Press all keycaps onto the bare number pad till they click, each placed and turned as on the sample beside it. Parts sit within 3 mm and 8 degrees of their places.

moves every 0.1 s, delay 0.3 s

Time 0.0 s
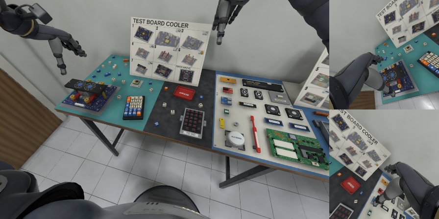C551 R546542371500600500516500599096t515488623i521606624m504606625r487607622l472604602e597530300 L418561359500600500484500401096t515512623i521394624m504394625r487393622l472396602e374563287

hold
Le497495496
Le493486491
Le492480489
Le492481488
Le494483490
Le495486492
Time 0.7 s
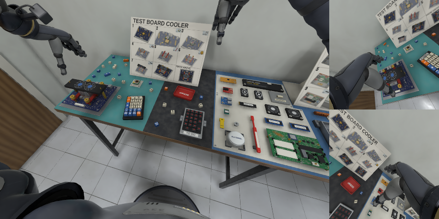C551 R546542371500600500516500599096t515488623i521606624m504606625r487607622l472604602e597530300 L419561359500600500484500401096t515512623i521394624m504394625r487393622l472396602e373560286

Le496488493
Re500501500 Le497489494
Le497490495
Re500501500 Le498491495
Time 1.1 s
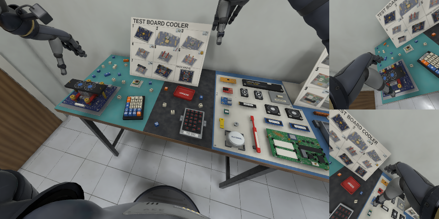C551 R546542371500600500516500599096t515488623i521606624m504606625r487607622l472604602e597530300 L418561359500600500484500401096t515512623i521394624m504394625r487393622l472396602e370553282

hold
Re500502500 Le499492496
hold
Re500501500 Le499492496
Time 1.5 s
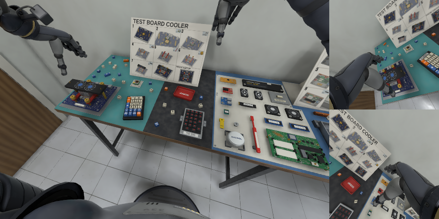C551 R546542371500600500516500599096t515488623i521606624m504606625r487607622l472604602e597531300 L418561359500600500484500401096t515512623i521394624m504394625r487393622l472396602e369548279

hold
Le500495497
hold
hold
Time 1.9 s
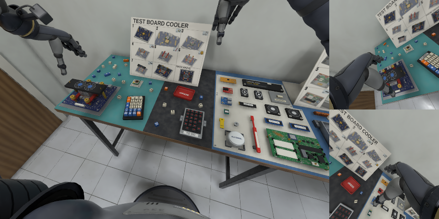C551 R546542371500600500516500599096t515488623i521606624m504606625r487607622l472604602e597531300 L418561359500600500484500401096t515512623i521394624m504394625r487393622l472396602e369545278

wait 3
Li499500500m500510500r500504501
Li497500500m500534493r500524499l501512505
Li495500500m501555471r501558481l504543504
Li495500500m502548457r502559455l507562480
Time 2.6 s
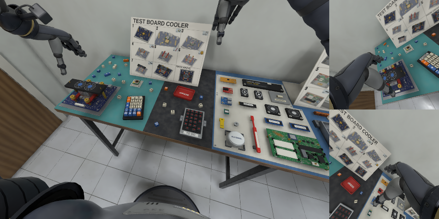C551 R546542371500600500516500599096t515488623i521606624m504606625r487607622l472604602e597531300 L418561359500600500484500401096t515512623i521394624m504394625r487393622l472396602e368544277

Lm502526462r503537450l505549456
Lr501510469l503521457
Lm500502493r501501490l500501476
Lm500500495r500500498l500499493
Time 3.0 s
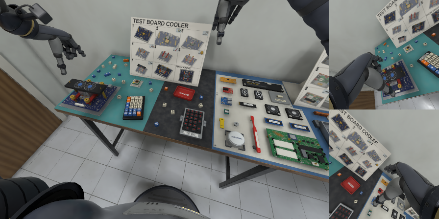C551 R546542371500600500516500599096t515488623i521606624m504606625r487607622l472604602e597531300 L418561359500600500484500401075t515512623i516395624m505449598r488451602l476441604e368544277

Lr500499495l501499497
hold
hold
R505502494 L504506502500501500500t500492502i500514502
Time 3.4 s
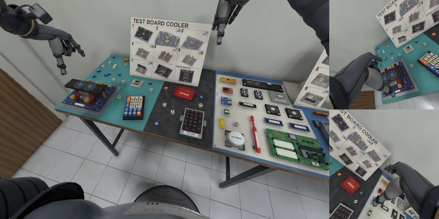C551 R546542371500600500516500599096t515488623i521606624m504606625r487607622l472604602e597531300 L418561359500600500484500401072t515512623i515395624m506457577r490461571l478461561e368544277

R511505488500501500500 L508515504500502501500t500488501i500518498
R520509480500502500500 L514525507501503505500t500488501i500515496
R527513472500502500500 L520534510502504509500t500490498i500512485
R534517465500503500500 L525544513503505513500t500491493i501511485
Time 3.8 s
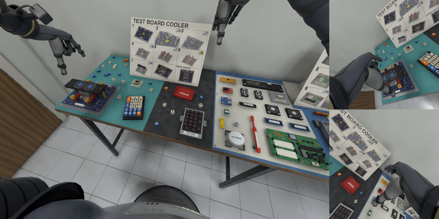C551 R547542370500600500516500599096t515488623i521606624m504606625r487607622l472604602e598531299 L419562360500600500483500401069t515511623i515398625m506456575r490460566l479461559e369544277

R538519460500503500500 L528550515504505516500t500488486i501510489e513503528
R540520458499503500500 L529553515505505517500t501489484i502510496e517504533
R540520457499503500500 L528553513505506516500t501489488i501507499e519507533
R540520457499503500500 L523547511503505510500t501489495i501505500e515510526
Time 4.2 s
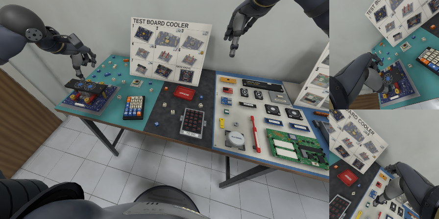C551 R558548359500600501520499598096t515488623i521606624m504606625r487607622l472604602e611536291 L426576364488599503478500403041t515495622i515421612m506456575r490460566l479461559e371546283

R539519457499503500500 L517538509501504503500t501490499i501505500e512509518
R539519457499504500500 L511527507500503500500t499499499i500503499
R539519457500504500500 L506517504501502500500t500492497i501511495m500500497r500500497l500500498
R540520457500503500500 L503508502t500500499i500501500m500500499r500500499l500501500
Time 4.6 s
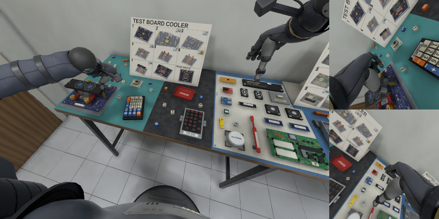C551 R575557340500600501524499597096t515488623i521606624m504606625r487607622l472604602e627543272 L437598370467594510470500405022t517480607i517430608m506456575r490460566l479461559e378548296

R539519458499503500500 Lt501498501m500500501r500500501l500500501
R535517462499503500500 Lt501500500i500500501m500500501r500500501l500500501
R528514469 Lt501489496i502511495m500500498r500500498l500499498
R521510478500502500500 Lt500499501i500499501m500500501r501500500l501500500
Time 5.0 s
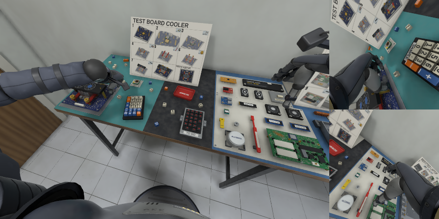C551 R591565322500600501529499596096t515488623i521606624m504606625r487607622l472604602e638548245 L440607372467594511467500406010t517473605i518438605m506456573r490460565l479461558e381551299

R514507485 Li499495502m500500501r500500501l500500501
R507504493 Lt500505502
hold
hold
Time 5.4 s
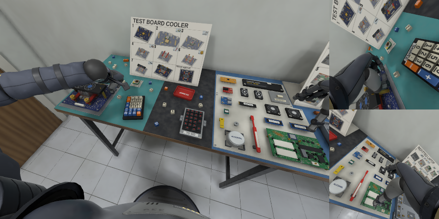C551 R604571308500600501533499595096t515488623i521606624m504606625r487607622l472604602e639547220 L440607372468594512467500406004t518468604i519442605m506457573r490460565l479460558e381551300

hold
hold
hold
hold
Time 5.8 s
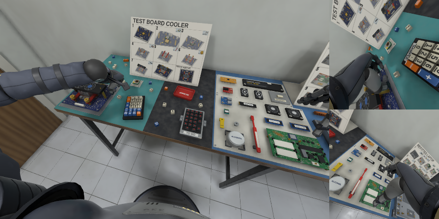C551 R606572306500600500533500594096t515488623i521606624m504606625r487607622l472604602e638547216 L440607372468594512467500406012t518472606i518434608m506457574r490460566l478461560e381551300

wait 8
L500510497
L500519494
L500524494499500500500
L500524496t500496500i501504500
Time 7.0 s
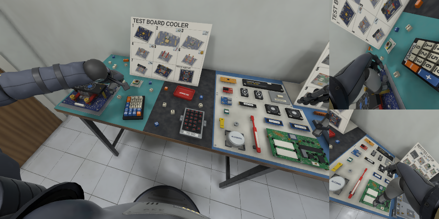C551 R606572306500600500533500594096t515488623i521606624m504606625r487607622l472604602e638547216 L440607372468594512467500406012t518472606i518434608m506457574r490460566l478461560e381551300

L500519498t500495500
L500511500i501505500
L500504500i500505500
Lt500498500i500505500
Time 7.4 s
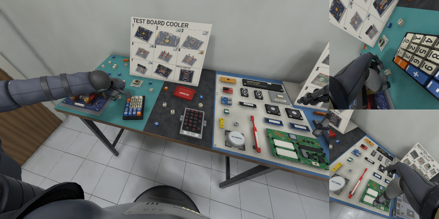C551 R606572306500600500533500594096t515488623i521606624m504606625r487607622l472604602e638547216 L441617370468594511467499406009t518471606i518436608m506457574r490460566l478461560e381554300

Lt500502500i500501500
L500501500t500499499i500502498m500500498r500500498l501500498
L500500500t500498498m500500497r500500497
L500496500t500496499i500504499m500500497r500500497l501500497
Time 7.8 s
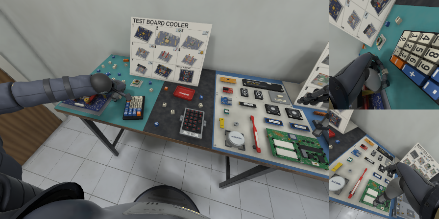C551 R606572306500600500533500594096t515488623i521606624m504606625r487607622l472604602e638547216 L441619370468594511467500406005t518468606i518440608m506457574r490460566l478461560e381555300

L500489500m500500497r500500497
L501481500500503500500i501505498m500500497r500500497l500500498
L505475498500507500500m500500497r500500497l500500498
L523472490500515500500m500500497r500500497l500500498
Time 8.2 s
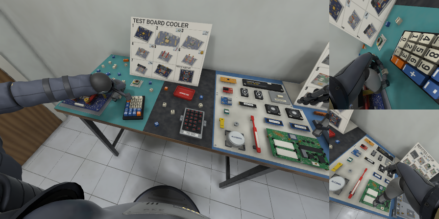C551 R606572306500600500533500594096t515488623i521606624m504606625r487607622l472604602e638547216 L441617370468594511467500406004t518468606i518440608m506456571r490460563l479461557e381554299

L542473483500523500500e503489505
Re500500500 L554483478500527500500m500500497r500499498l500499498e509491512
L560493476500528500500e513496517
L561500475500528500500e518500521
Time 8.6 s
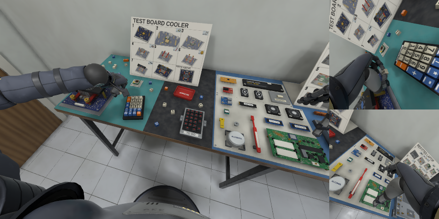C551 R606572306500600500533500594096t515488623i521606624m504606625r487607622l472604602e638547216 L447607367470594516452500412004t518468607i518441608m506456567r490460560l479460554e380552299

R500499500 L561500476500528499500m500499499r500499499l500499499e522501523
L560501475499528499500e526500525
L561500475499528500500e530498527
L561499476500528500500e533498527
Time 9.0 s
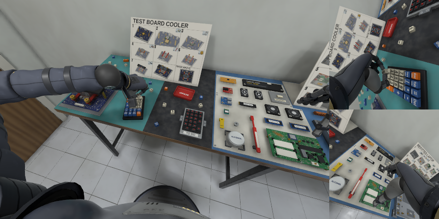C551 R606572306500600500533500594096t515488623i521606624m504606625r487607622l472604602e638547216 L473604357479594527421500439004t518468607i518441608m506456565r490459558l478459553e386550306

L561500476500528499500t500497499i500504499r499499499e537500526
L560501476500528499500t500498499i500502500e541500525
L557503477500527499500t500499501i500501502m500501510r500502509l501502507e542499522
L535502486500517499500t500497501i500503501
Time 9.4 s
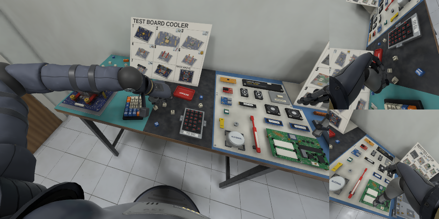C551 R606572306500600500533500594096t515488623i521606624m504606625r487607622l472604602e638547216 L500604347491594533403499477000t518465605i519445606m506455564r490458558l478459552e399549317

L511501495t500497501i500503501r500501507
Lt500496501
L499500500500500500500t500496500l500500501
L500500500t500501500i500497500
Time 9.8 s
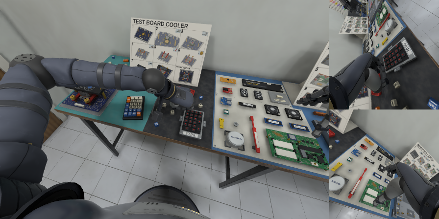C551 R606573306500600500533500594096t515488623i521606624m504606625r487607622l472604602e637547215 L519605339502594534400500508000t518463606i519447608m507457573r490460565l479461558e415549325

Lt500510500i499488500
Lt500512500i499487500
hold
hold
